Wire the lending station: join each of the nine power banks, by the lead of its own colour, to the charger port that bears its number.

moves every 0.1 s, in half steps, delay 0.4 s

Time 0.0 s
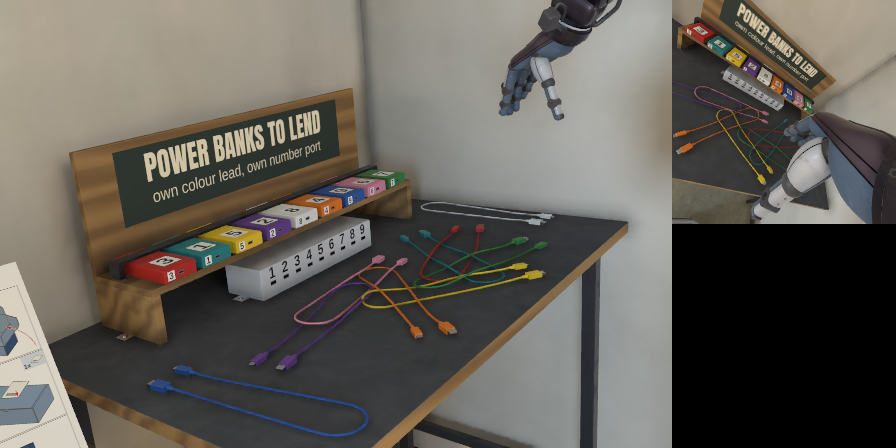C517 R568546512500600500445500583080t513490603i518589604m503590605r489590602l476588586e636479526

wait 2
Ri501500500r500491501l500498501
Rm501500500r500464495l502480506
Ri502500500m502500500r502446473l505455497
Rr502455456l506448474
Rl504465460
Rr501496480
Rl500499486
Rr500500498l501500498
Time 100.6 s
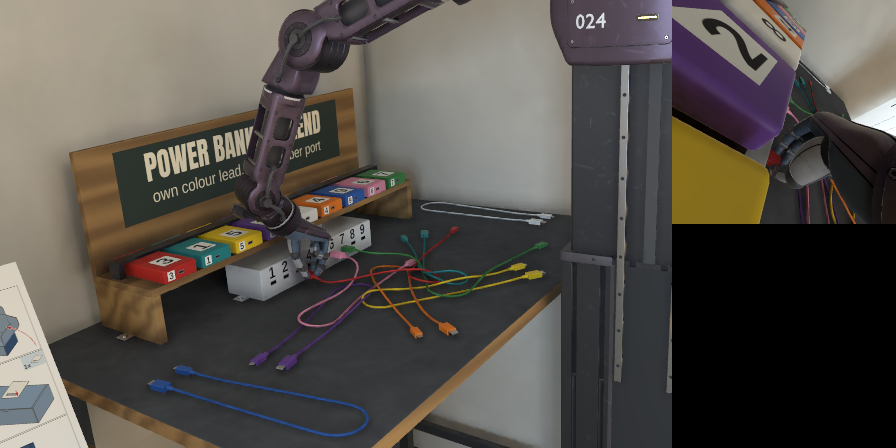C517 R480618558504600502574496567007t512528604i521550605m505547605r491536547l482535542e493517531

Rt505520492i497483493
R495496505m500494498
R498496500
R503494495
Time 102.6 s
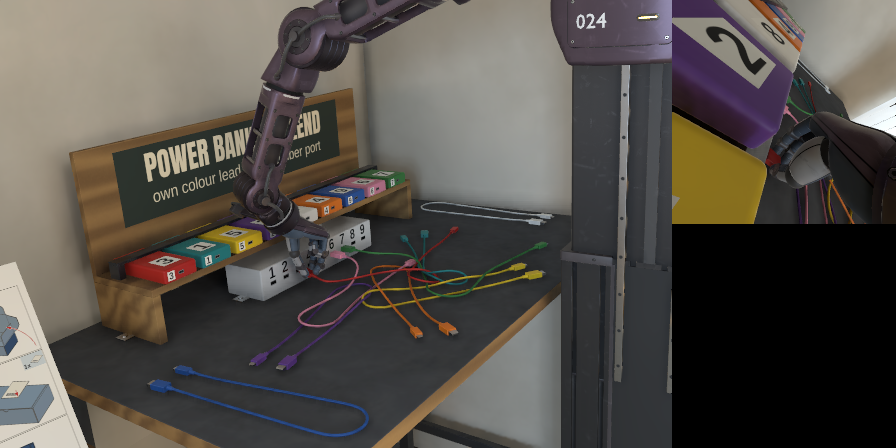C517 R480617558504600502574496567007t512529604i521550606m505547605r491536547l482535542e492516532

hold
hold
R498496500
R504498497
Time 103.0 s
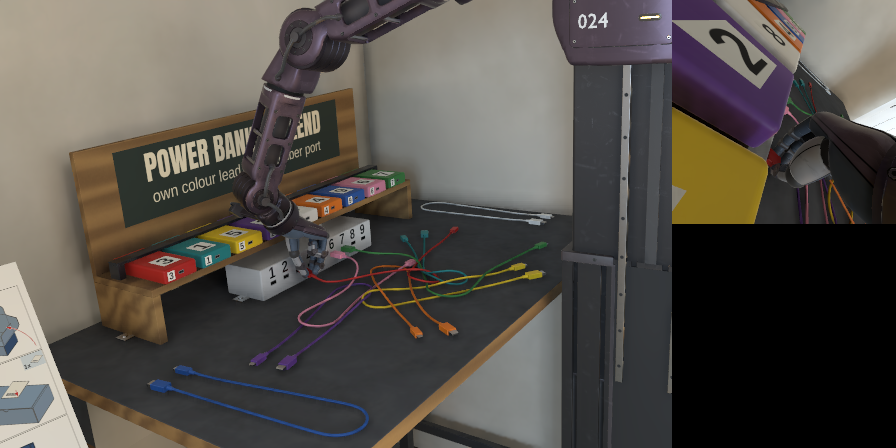C517 R479617558503600503574496568007t511529604i520550606m505546605r491536547l482535542e492516531

R509498493
R512498488
R520496483
R525496480
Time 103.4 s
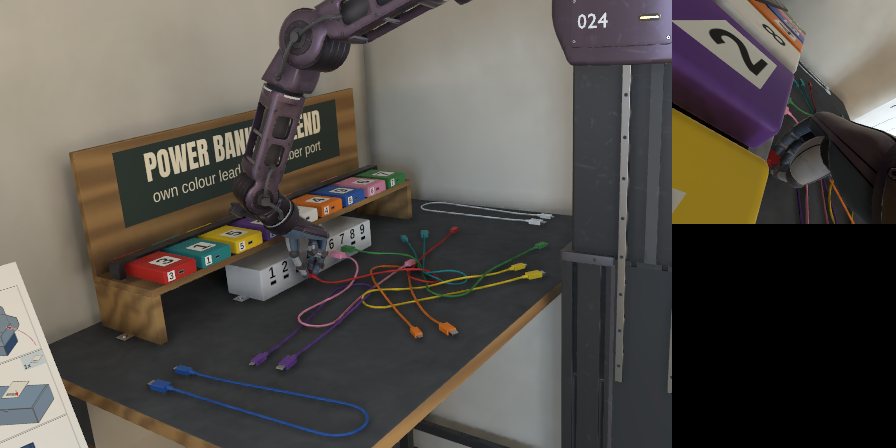C517 R479617558503600503574496568006t511529604i521550606m505546605r491536547l482535542e492515532

R524496482
R518496485
R511498490
Rt507521492i495483492
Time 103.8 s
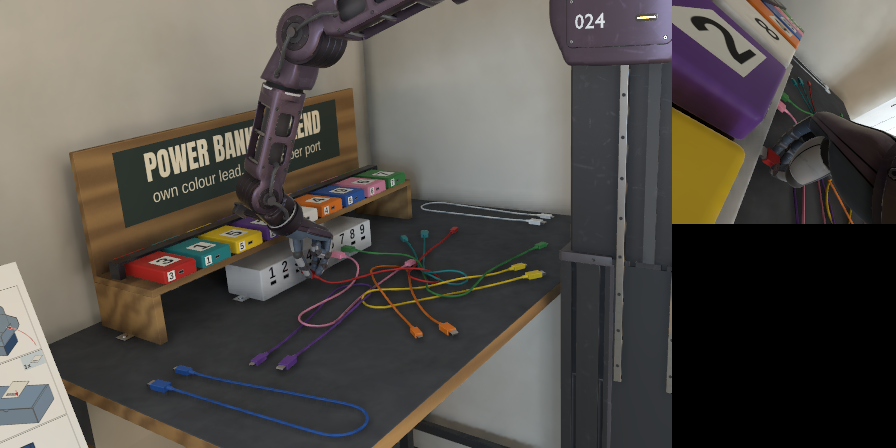C517 R482617556503600503573496568007t512529604i521550606m505547605r491536547l482535542e492513533

hold
hold
Rm500498499
Rt501518493i501484493m501502501
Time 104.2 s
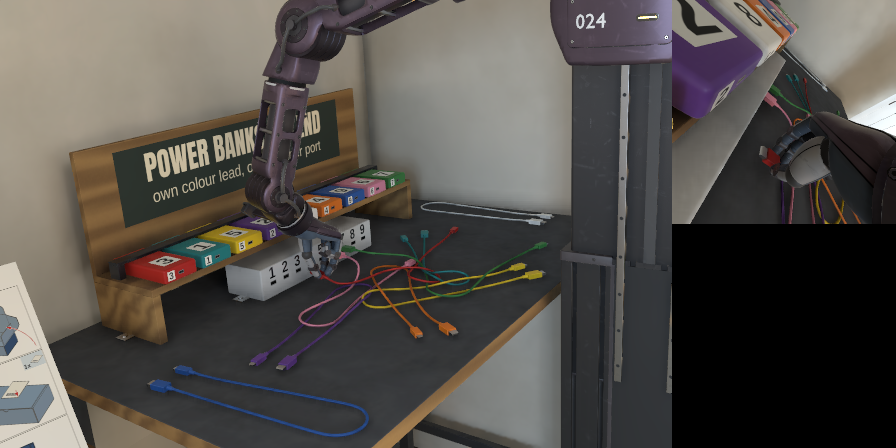C517 R485616553503600503574496568007t512529604i521550606m505547605r491536547l482535542e492512533

Rt499515495i502486495m501504502
Rt498515495
R502500498500496500500m500502501
R502502500498488500500t502514495m500499500
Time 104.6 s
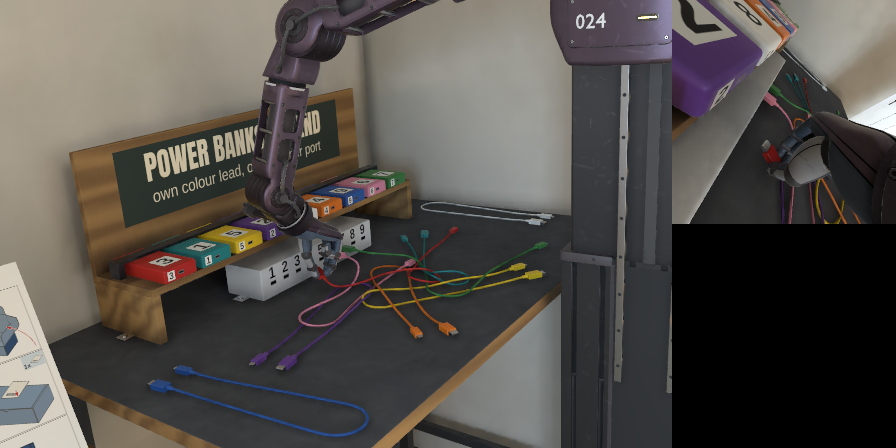C517 R485616553503600503573496568006t517528605i516551606m504544604r491536547l482535542e492512533

R502504500498478502500
R502504502498472502500
R502504502498468502500
R502506502498466502500t505514495
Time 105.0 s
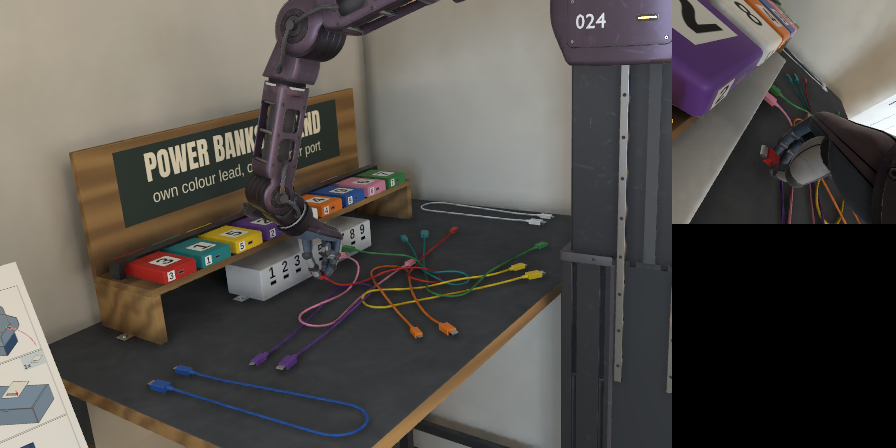C517 R485617553503600503572496569007t511529604i520550606m505547605r491536547l482535542e492512533

R502506500496470503500
R502504500498478502500
R502506500500488500500
R502510500500494500500
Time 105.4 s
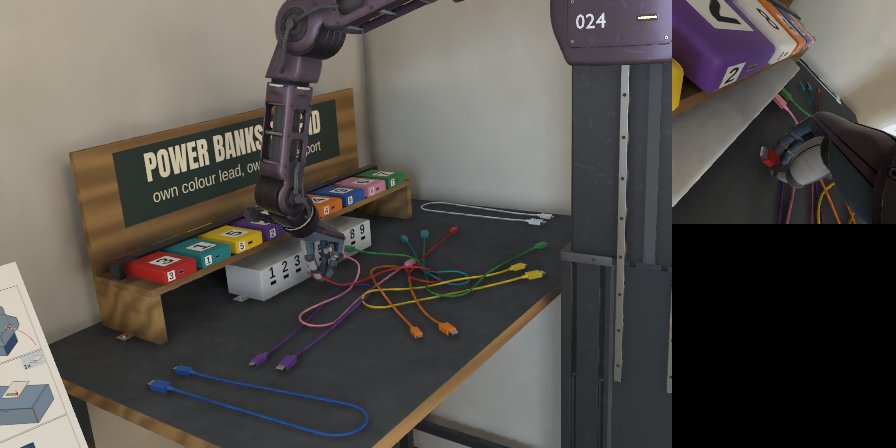C517 R485618554501600502556498583007t511529604i520550606m505547605r491536547l482535542e492511534

R502512500
R502512498
hold
R502502498
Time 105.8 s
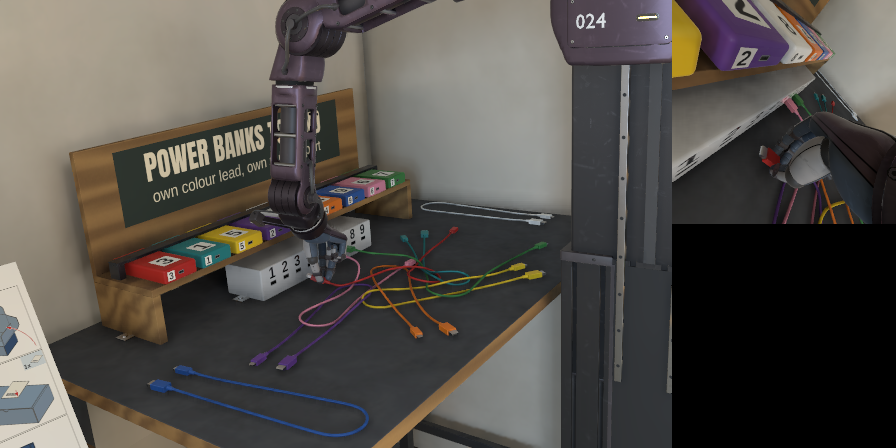C517 R485620554500600500544500590007t512528605i520550606m505547605r491536547l482535542e492512533

Rt504517493i497486494m500498499
Rt504520493i497485494m500497499
Rt503516494i498488495
Rt501505499i499496499m500499500
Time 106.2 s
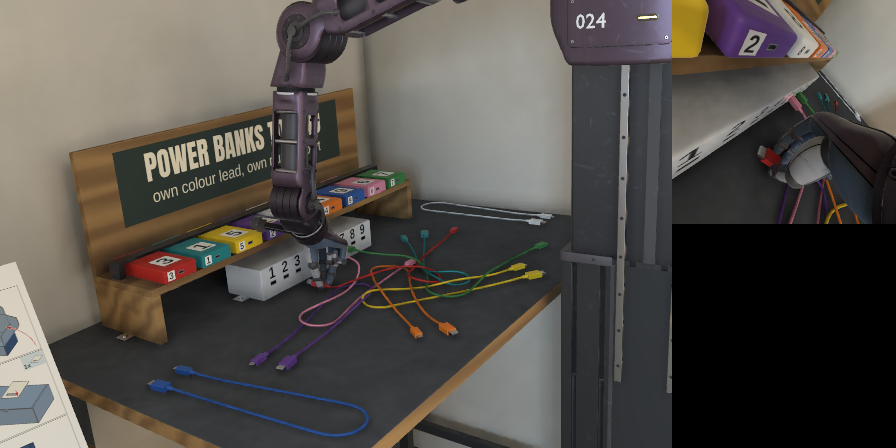C517 R485621554500600500543500590008t513528605i520550606m505546605r491536547l482535542e492513533

Rt500499500i500501500m500501500
Rt500497500i499504500m500504500
Rt500495500i500505500m500506501
Rt500493500i500508500m500512501r500499504l500499503
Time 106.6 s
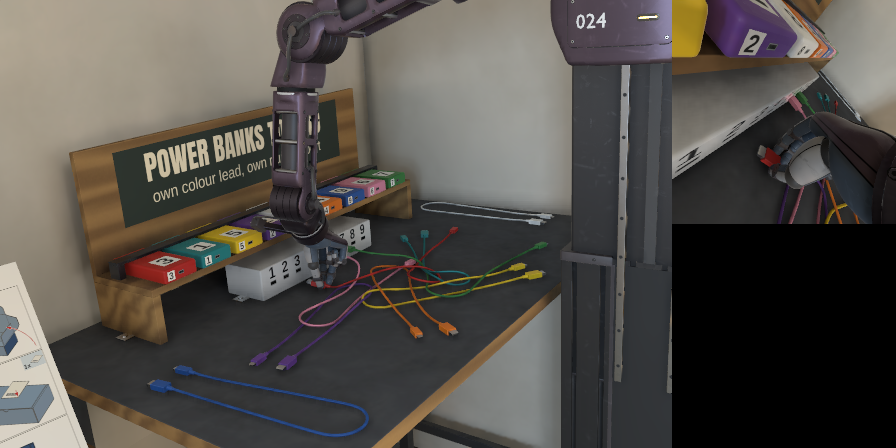C517 R486621554500600500543500590007t513528604i521550605m505546605r491536547l482535542e492513533

Rt500496500i500504500m500509500r500499503
Rt500499500m500505500r500498506l501498505
Rr500500503l500499502
Rr500501503l501498503
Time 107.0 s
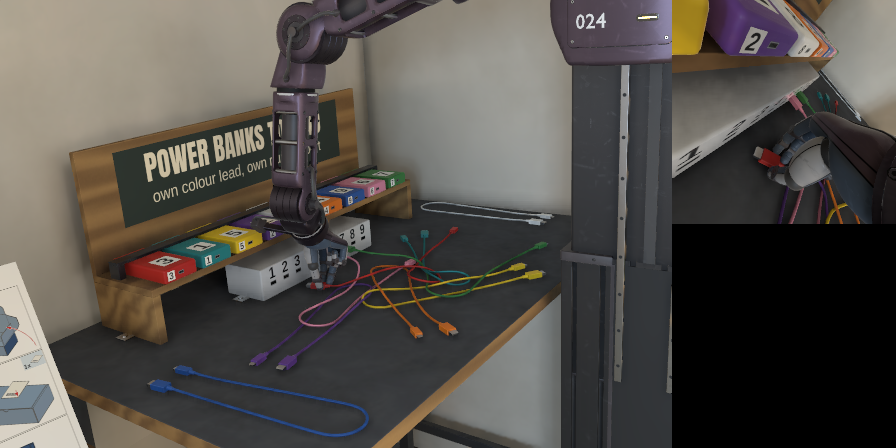C517 R485622554500600500543500590016t513524605i520554606m505551605r491536547l482535542e492513533

Rr500500502l501499502
Rr500500502
Rl500500501
Rr500500501l500500501
